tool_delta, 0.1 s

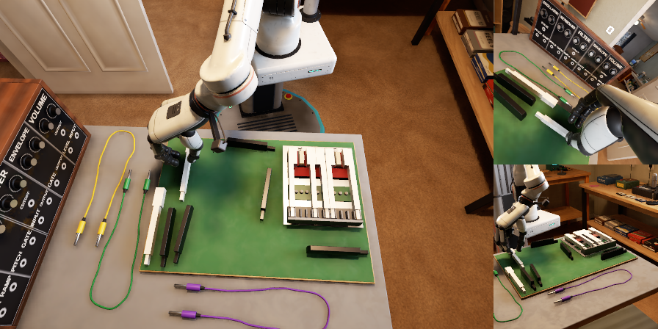R -180 618 361, -2 100 1, -100 -2 3, 19, tips 21 46 177, 34 87 178, 9 87 178, -14 57 94, -31 55 85. Camera 1545, -2 88 48, 100 3 0

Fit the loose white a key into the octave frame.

R500500501500500500501t500500500i500501500m500500500r500500500l500500500
